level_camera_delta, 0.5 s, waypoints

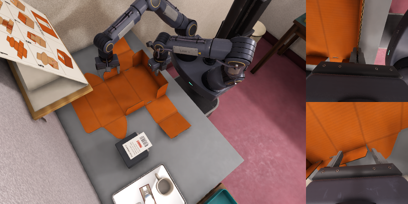R -203 823 574, -6 100 -2, -95 -7 -32, 90. L 65 798 566, -3 100 -2, 84 3 55, 3. Base. Camera 1685, 5 90 44, 100 -5 0

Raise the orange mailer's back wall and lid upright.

R514520509500501499500 L502510501501500498498 B500500500
